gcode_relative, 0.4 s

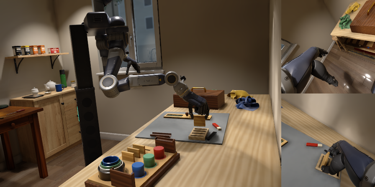R 378 -526 91, 13 15 -98, 73 -68 -1, 33, tips 15 13 125, 16 78 125, 6 44 68, -10 41 60, -21 40 55. L 306 333 264, 0 0 -100, -97 -25 0, 96, tips 15 12 123, 21 -106 124, 4 -106 125, -13 -107 122, -28 -104 102. Base. Camera -220 -1501 432, 29 94 -18, 95 -31 -9

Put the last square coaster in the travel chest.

T1 G91 G1 X-61.2 Y-19.0 Z46.3 A-3.0 B1.8 C-1.5 S18.1
T1 M100 (middle) 0.0 0.0 -3.1
T1 M100 (ring) 0.1 0.9 -1.2
T1 M100 (little) -1.3 1.3 -2.8
